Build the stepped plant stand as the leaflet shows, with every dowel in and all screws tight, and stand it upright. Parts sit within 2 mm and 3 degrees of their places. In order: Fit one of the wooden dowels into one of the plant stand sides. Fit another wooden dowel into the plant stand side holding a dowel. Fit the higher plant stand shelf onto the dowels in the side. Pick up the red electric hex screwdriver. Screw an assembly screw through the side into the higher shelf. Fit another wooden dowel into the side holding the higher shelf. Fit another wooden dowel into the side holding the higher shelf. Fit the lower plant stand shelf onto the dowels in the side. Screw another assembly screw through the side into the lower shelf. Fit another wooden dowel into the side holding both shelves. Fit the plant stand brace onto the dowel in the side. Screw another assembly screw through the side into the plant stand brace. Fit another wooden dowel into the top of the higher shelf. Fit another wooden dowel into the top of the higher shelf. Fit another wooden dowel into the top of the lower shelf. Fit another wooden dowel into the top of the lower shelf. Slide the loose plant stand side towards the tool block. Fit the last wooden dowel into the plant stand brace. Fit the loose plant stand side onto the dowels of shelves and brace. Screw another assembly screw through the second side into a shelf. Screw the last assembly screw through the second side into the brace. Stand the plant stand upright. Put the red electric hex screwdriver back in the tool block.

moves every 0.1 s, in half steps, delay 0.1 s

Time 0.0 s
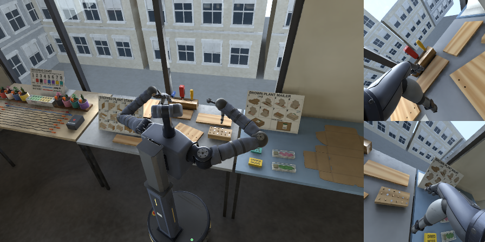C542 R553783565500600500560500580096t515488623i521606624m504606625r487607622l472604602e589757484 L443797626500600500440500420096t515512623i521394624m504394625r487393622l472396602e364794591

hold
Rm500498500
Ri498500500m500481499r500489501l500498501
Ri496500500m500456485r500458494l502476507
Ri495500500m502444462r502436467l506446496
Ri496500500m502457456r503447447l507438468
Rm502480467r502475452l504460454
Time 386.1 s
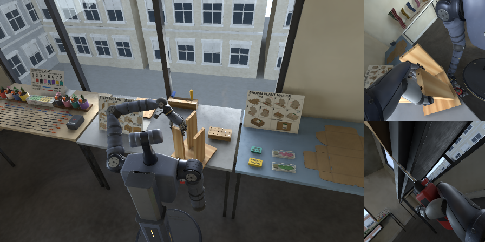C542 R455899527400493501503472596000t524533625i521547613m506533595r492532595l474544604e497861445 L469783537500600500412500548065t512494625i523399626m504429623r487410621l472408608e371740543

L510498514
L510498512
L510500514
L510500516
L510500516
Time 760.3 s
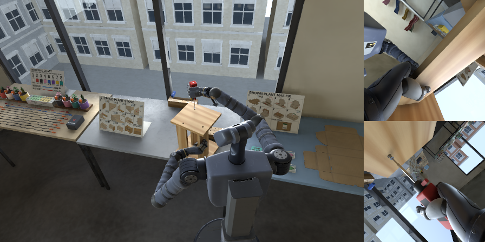C542 R496733587473508596408528472000t523533625i521547613m505533595r492532594l473543604e594757521 L511805531555476580417499556011t516467624i521441626m503440625r487441621l473441608e441818431

hold
hold
R501522503 Lt506451468m501514493
hold
hold
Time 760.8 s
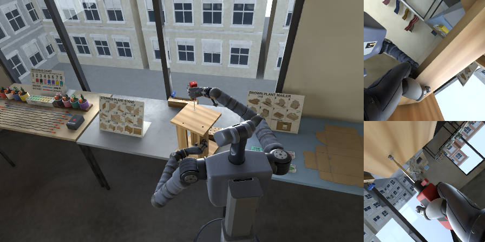C542 R496733587473508596408528472000t523533625i521547613m505533595r492532594l473543604e594758521 L511805531555476580417499556011t516467624i521441626m503440625r487441621l473441608e441818431

R499520504
R499520502
R499520502
R500520504
R500520504
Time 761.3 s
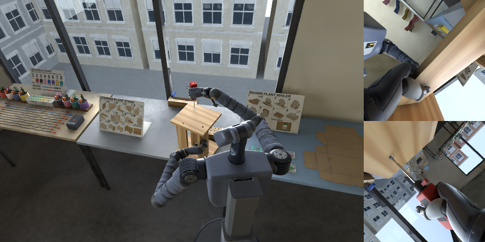C542 R496734587473508596408528471000t523533625i521547613m505533595r492532594l473543604e594758521 L511805531555476580417499556011t515467624i521441626m503441625r487441621l473441608e441818431

R501520503
R501520503
R499520502
R499520502
R499522502
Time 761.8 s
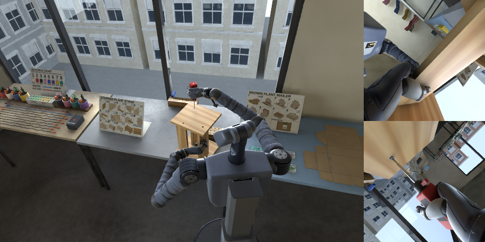C542 R496735587472508596408528471000t523533625i521547613m505533595r492532594l473543604e595758521 L511805531555476580417499556011t515467624i521441626m503441625r487441621l473441608e441818431

hold
hold
R500522504
hold
R499522502
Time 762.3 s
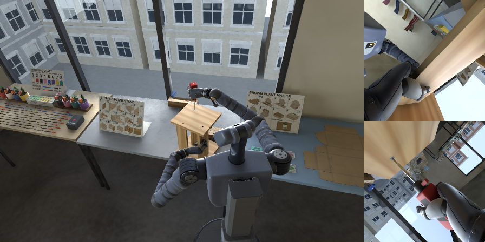C542 R496735587472508596408528471000t523533625i521547613m505533595r492532594l473543604e595759521 L511805531555476580417499556011t515467624i521441625m503441625r487441621l473441608e441818431

hold
R499522504
R500522504
R500522504
R500524504
